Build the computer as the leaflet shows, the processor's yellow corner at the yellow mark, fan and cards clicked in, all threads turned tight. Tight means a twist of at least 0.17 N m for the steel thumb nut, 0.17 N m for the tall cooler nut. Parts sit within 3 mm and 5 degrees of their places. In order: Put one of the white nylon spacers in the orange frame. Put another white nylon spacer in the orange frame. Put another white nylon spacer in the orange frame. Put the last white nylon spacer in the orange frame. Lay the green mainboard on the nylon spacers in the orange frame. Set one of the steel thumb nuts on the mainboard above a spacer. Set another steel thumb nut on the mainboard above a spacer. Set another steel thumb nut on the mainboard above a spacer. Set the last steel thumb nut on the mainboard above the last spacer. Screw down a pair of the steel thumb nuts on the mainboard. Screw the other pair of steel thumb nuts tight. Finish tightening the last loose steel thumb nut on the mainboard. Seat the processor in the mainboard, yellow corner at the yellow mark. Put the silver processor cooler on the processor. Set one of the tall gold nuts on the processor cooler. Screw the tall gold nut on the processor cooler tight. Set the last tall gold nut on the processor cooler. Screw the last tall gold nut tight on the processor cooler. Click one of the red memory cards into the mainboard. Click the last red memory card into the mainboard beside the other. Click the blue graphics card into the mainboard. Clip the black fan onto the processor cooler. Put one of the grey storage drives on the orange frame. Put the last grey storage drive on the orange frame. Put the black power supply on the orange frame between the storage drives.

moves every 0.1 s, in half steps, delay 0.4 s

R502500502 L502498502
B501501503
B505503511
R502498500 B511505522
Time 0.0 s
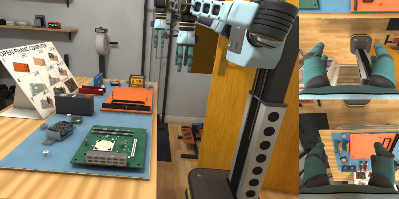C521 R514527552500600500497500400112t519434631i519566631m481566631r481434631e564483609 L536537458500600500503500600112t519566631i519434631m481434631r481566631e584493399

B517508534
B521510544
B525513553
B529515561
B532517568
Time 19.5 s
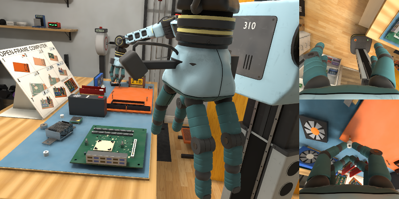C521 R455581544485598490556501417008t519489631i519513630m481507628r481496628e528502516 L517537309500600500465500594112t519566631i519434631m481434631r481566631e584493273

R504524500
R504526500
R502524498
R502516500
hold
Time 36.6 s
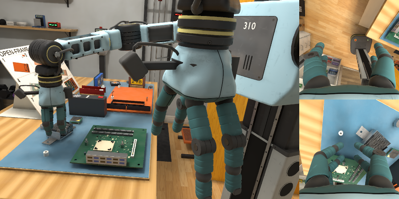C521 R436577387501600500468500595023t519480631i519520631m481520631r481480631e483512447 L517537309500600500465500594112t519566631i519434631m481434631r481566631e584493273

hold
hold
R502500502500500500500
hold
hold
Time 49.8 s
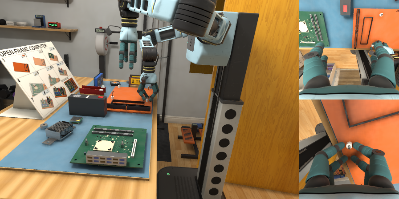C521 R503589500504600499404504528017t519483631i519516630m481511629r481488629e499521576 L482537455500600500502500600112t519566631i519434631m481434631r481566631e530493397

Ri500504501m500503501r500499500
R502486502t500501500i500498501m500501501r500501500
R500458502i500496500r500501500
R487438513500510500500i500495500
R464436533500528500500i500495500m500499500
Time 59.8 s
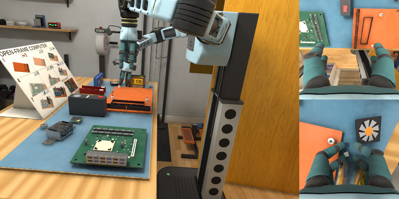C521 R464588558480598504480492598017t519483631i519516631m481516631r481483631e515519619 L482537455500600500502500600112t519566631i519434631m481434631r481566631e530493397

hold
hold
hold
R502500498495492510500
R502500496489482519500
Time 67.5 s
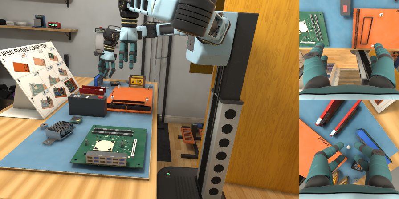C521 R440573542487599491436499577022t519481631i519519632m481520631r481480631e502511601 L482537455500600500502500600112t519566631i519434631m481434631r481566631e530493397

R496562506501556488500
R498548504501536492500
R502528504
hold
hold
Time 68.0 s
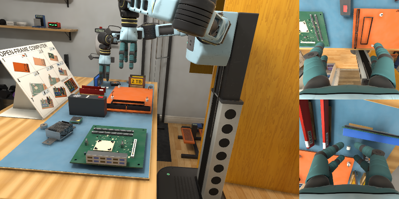C521 R438580543497600500488500599022t519481631i519519632m481520631r481480631e499512592 L482537455500600500502500600112t519566631i519434631m481434631r481566631e530493397

R502500502
hold
hold
R500516500
R500532500
R500542500
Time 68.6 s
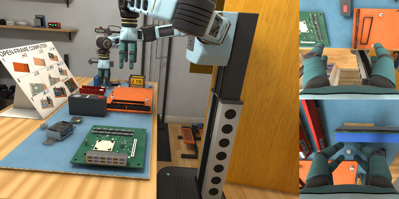C521 R438584543500600500499500600022t519481631i519519632m481520631r481480631e499515588 L482537455500600500502500600112t519566631i519434631m481434631r481566631e530493397

R500540500
R502526500
R504514502
hold
hold
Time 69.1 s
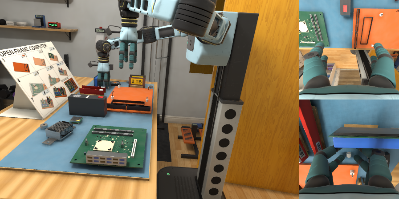C521 R437590543500600500499500600022t519481631i519519632m481520631r481480631e499517586 L482537455500600500502500600112t519566631i519434631m481434631r481566631e530493397

hold
Rt500505500i500494500m500495500r500506500
hold
Rt500506500m500495500
Rt500506500i500494500m500495500r500506500
Ri500495500m500495500r500506500
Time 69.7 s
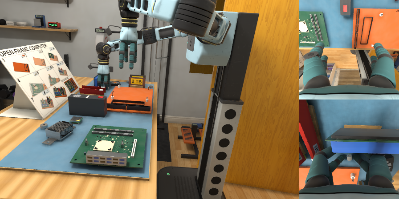C521 R437592543500600500499500600022t519481631i519519631m481519631r481480631e499519585 L482537455500600500502500600112t519566631i519434631m481434631r481566631e530493397

Rt500501500i500498500m500497500r500503500
Rt500503499i500495498m500495498r500506498
Rt500504497i500492496m500492496r500509496
hold
Rt500504499i500494498m500491497r500510497
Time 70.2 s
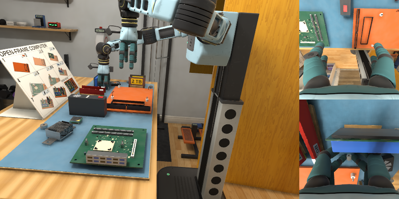C521 R437592543500600500499500600006t519490631i519511632m481513631r481486632e499519585 L482537455500600500502500600112t519566631i519434631m481434631r481566631e530493397

R502502504r500509497
hold
Rt500501500i500499500m500495498r500506498
Rt500497501i500503501m500498500r500504500
Ri500503501m500497500
R502500504r500505500
R502498504m500495500r500506500
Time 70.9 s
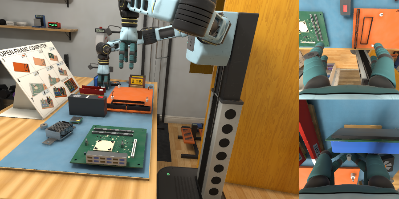C521 R437592543500600500499500600000t519493630i519506630m481512631r481487631e499519585 L482537455500600500502500600112t519566631i519434631m481434631r481566631e530493397

R502486504m500495499
R502466504r500507498
R502446502498500502500m500493498
R506438498498500504500r500508497
R508448497499500516500m500492497r500508497
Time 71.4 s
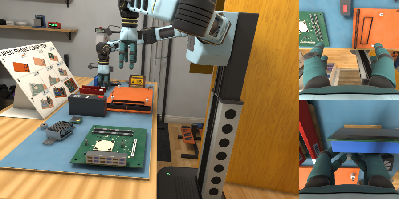C521 R437592543500600500499500600002t519490631i519509631m481513632r481487632e499519585 L482537455500600500502500600112t519566631i519434631m481434631r481566631e530493397

R508468497501500538500m500491497r500509497e512476563
R510488497500500560500m500491496r500509496
R514500495499502574500m500490496
R517506491498500580500r500510496
R519510487498500582500r500510495
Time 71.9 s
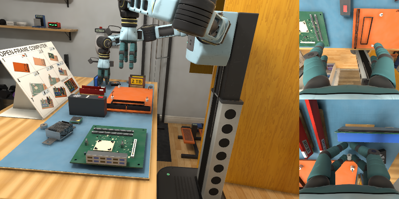C521 R437584543498600500499500600003t519490631i519509631m481513633r481488633e499515590 L482537455500600500502500600112t519566631i519434631m481434631r481566631e530493397

R517510485497500574500m500489495r500511495
R513508487496500562500
R509506489497500550500m500488495r500511495e506520502
R511508485497498542500m500490496e480468471
R511512487499500538500m500501500r500499500e450398417
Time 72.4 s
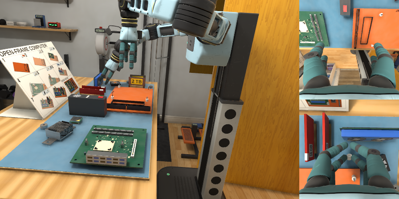C521 R438582542449586501500499600003t519490631i519509631m481512632r481488632e504513605 L482537455500600500502500600112t519566631i519434631m481434631r481566631e530493397

R508518495500500534500m500503501r500497501e440362364 Le498498502
R499520508502502530500e455378349
R493520515503504520500m500502501r500498501e476434383
R493518513e491476432
R499514508e496502466
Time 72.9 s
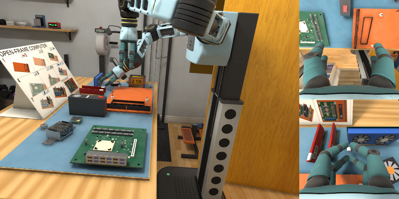C521 R440584538421561499500502600003t519490631i519509631m481506630r481493630e502512602 L482537456500600500502500600112t519566631i519434631m481434631r481566631e530493397

R500508504
hold
hold
hold
R502494502499500484500t500497500i500503500m500503500r500497500e504490524
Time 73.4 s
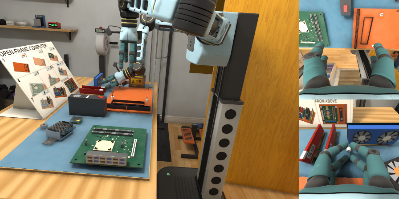C521 R439588539413550500500501600003t519490631i519509631m481509631r481491631e497497582 L482537455500600500502500600112t519566631i519434631m481434631r481566631e530493397

R500488504500500466500t500492500i500509500m500509500r500491500e507484546
R496482504500502448500e513476565
R494478502499500434500e512480557
R494480498497500426500e512496551
R492484497495500422500e506506528
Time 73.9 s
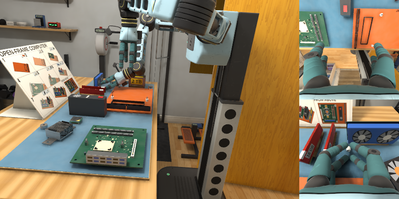C521 R439588539414551500501500600004t519490631i519510631m481510631r481490631e496497582 L482537455500600500502500600112t519566631i519434631m481434631r481566631e530492397

R492490495495500422500e498520500
R492492495495500422500e490536475
R494496494495500422500e487550453
R496498494495500424500
R500506494496498438500
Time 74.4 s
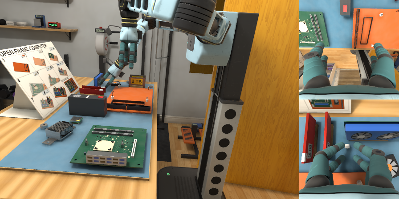C521 R439586540445584503502498600019t519482631i519518631m481518631r481482631e499495592 L482537455500600500502500600112t519566631i519434631m481434631r481566631e530493397

R504512496495498454500
R504510498496498474500
hold
hold
hold
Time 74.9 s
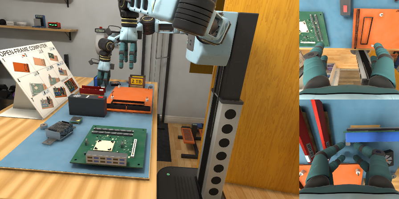C521 R437586539491600501503499600019t519482631i519518631m481518631r481482631e497504583 L482537455500600500502500600112t519566631i519434631m481434631r481566631e530493397

hold
hold
R504510504
R504520504502502500500
R504526504
